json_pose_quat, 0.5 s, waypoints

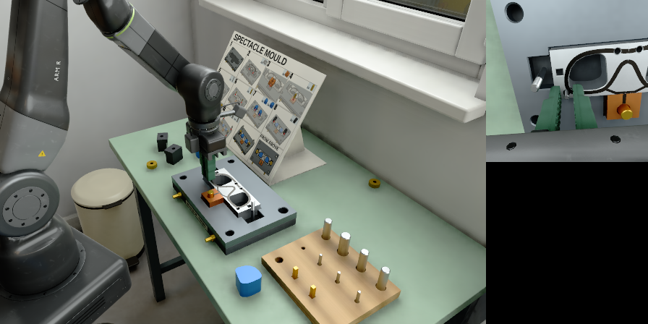R 439 -119 53, 2 0 -100, -41 -91 0, 14. Camera -166 -630 611, 69 47 -56, 56 -83 0
{"arm": {"position": [0.439, -0.119, 0.053], "rotation": [0.000, 0.978, -0.210, 0.009], "gripper": 0.014}}

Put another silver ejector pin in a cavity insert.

{"arm": {"position": [0.435, -0.138, 0.094], "gripper": 0.020}}
